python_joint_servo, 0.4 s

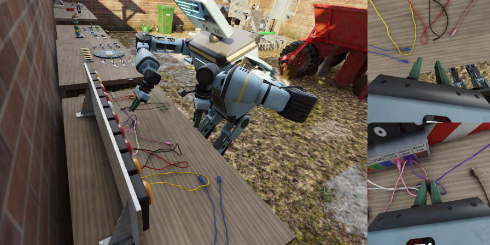R joints 121 24 -112 110 -128 71 -81, 543 -78 98, 56 -1 -83, -1 -100 1, 12. L joints 139 74 -101 129 -80 91 -150, 386 322 228, 8 -4 -100, -42 -91 0, 32. Torso joints 423. Base. Camera 785 871 686, -43 -70 -57, -88 47 9
right.servo_j([2.114, 0.413, -1.959, 1.923, -2.229, 1.245, -1.422])
right.gripper.move(0.012)
left.servo_j([2.435, 1.288, -1.768, 2.254, -1.388, 1.590, -2.618])
left.gripper.move(0.032)
torso.move(0.423)
base.move(0.000, 0.000, 0.000)

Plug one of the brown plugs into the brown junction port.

right.servo_j([1.999, 0.315, -1.980, 1.595, -2.248, 1.086, -1.554])
right.gripper.move(0.000)
left.servo_j([2.435, 1.289, -1.768, 2.256, -1.388, 1.589, -2.617])
